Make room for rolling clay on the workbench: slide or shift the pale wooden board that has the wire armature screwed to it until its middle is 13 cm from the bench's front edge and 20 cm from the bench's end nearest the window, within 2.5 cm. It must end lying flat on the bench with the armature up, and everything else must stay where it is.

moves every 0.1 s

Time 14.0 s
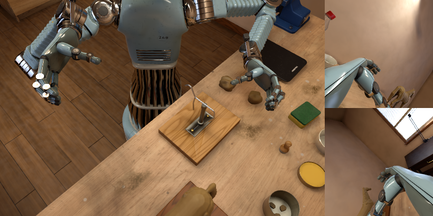C555 R453614358581509442442500419108t516523626i525655627m507655627r489656622l472656603e389667421 L573657380420500440442526577108t516477626i525345627m507345627r489344622l472344603e615664504

Rt500501500i500499500m500499500r500499500l500499501
R502502500500499501500t500508502i500488500m500488500r500488500l501493503
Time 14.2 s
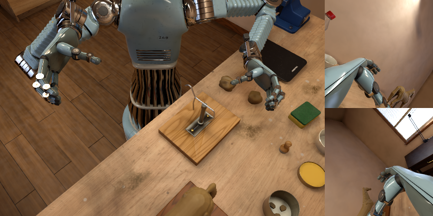C555 R453614358581509442442500419108t516524626i525654627m507654627r489655622l472655604e389667421 L573657380420500440442526577108t516477626i525345627m507345627r489344622l472344603e615664504

R506504500500496502500t500510502i500488500l500491503
R511508499500493503500t500510500i500488500m500488500r500488500l500489501
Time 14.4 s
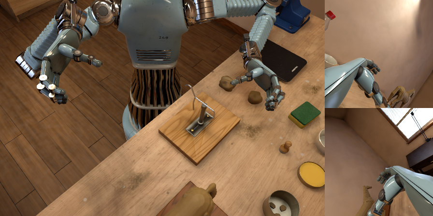C555 R455616358583510445445499416097t516531628i525644627m506644627r489645622l473647607e389668421 L573657380420500440442526577108t516477626i525345627m507345627r489344622l472344603e615664504

R515511498500491505500t500512500i500488500m500488500r500488500l500489499
R520515498500488506500t500510499i500488500m500488500r500488500l500489499
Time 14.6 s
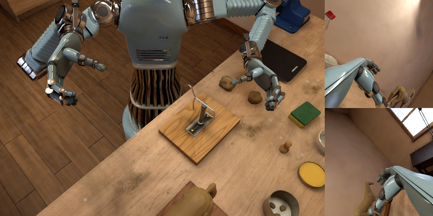C555 R459619357586514452452496412084t516536629i525636627m506636627r489637622l473639606e389670422 L573657380420500440442526577108t516477626i525345627m507345627r489344622l472344603e615664504

R524518498500486507500t500508499i500488500m500488500r500488500l500489500
R526521497500485508500t500507499i500488500m500488500r500488500l500488500
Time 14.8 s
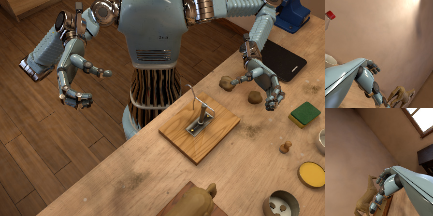C555 R465623357590519462462494408071t516542628i525629627m506629627r489629622l473632606e389673423 L573657380420500440442526577108t516477626i525345627m507345627r489344622l472344603e615664504

R527521497500484509500t500509500i500488500m500488500r500488500l500488500
R527520498500484509500t500511500i500488500m500488500r500488500l500488500
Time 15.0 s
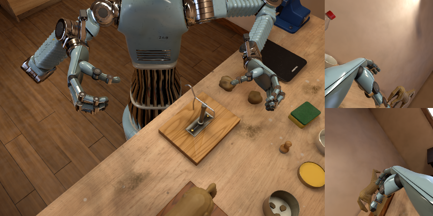C555 R471628357593526473475492404058t516547628i525621627m506621627r489621622l473623606e390676423 L573657380420500440442526577108t516477626i525345627m507345627r489344622l472344603e615664504

R528520499500484508500t500512500i500490500m500490500r500490500l500495500
R528521498500484508500t500512499i500495500m500495500r500495500l500495500
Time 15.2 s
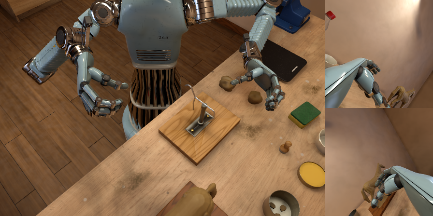C555 R477633357594532485487491401044t516554628i525614627m506614627r489615622l473619606e390677423 L573657380420500440442526577108t516477626i525345627m507345627r489344622l472344603e615664504

R528521498499484509500t500512499i500497500m500497500r500497500l500496500e502499498
R528520498499484509500t500499500m500499500
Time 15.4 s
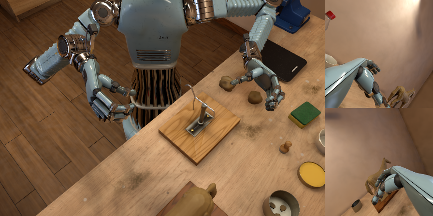C555 R484638357592538496501489401035t516562627i525613627m506613627r489614622l473616606e391677423 L573657380420500440442526577108t516477626i525345627m507345627r489344622l472344603e615664504

R528520499500484508500t500504500i500495499m500496499
R529521499501484508500t500505499i500499500m500499500
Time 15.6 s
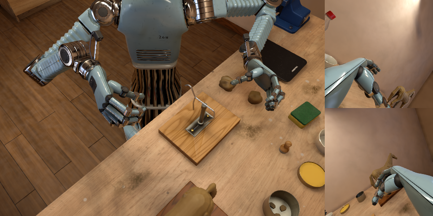C555 R490643357590544508514490401034t516561627i525610627m506611627r489613622l473616606e392677421 L573657380420500440442526577108t516477626i525345627m507345627r489344622l472344603e615664504

R529521499500484509500t500508500i500497500m500499500
R529521500499484509500t501513498i499494499m500497499
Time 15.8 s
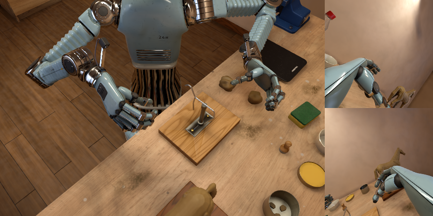C555 R496648358584550519527492404028t516567627i525610627m506611627r489613622l473616606e395676418 L573657380420500440442526577108t516477626i525345627m507345627r489344622l472344603e615664504

R529521501500484509500t500501500i500502500m500501500
R529521501500484509500t500497500
